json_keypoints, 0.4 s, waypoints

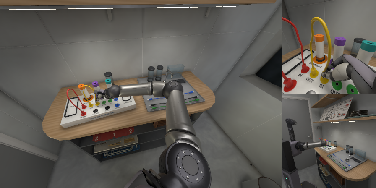R 614 -121 941, 26 67 -70, 92 -39 -3, 0, tips 13 32 106, 15 45 106, 6 38 53, -8 36 46. Base. Head -43 45. Camera 108 -57 1408, 53 -48 -70, -68 -74 0
{"arm": {"points": [583.0, -200.5, 1025.2, 604.8, -116.8, 941.5, 623.2, -124.6, 940.8], "thumb": [13.4, 32.1, 105.6], "index": [15.0, 44.8, 106.1], "middle": [5.7, 37.7, 52.7], "ring": [-8.2, 36.3, 46.4]}, "base": [0.0, 0.0, 0.000], "head": [-0.742, 0.780]}

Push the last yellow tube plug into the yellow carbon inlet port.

{"arm": {"points": [584.8, -200.7, 1010.3, 605.8, -117.4, 925.9, 624.1, -125.2, 925.1], "thumb": [15.2, 54.9, 96.5], "index": [17.3, 23.1, 95.9], "middle": [5.7, 37.7, 52.6], "ring": [-8.2, 36.3, 46.3]}, "base": [0.1, 0.0, 0.000]}
